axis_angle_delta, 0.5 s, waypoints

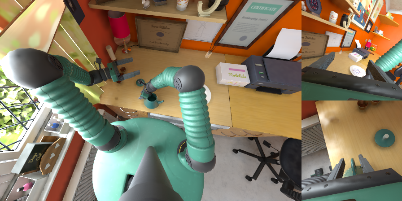R 415 157 92, 4 41 -91, 99 -11 -1, 47. L 469 186 387, 57 -82 -8, -80 -58 15, 110. Camera 88 14 870, 35 7 -93, 19 -98 0

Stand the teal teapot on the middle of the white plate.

right position: 0.1 -0.1 -3.7; rotation: 0.63 -0.63 -0.45 0.9
left position: 0.0 -0.1 0.0; rotation: 0.80 -0.24 -0.55 0.2
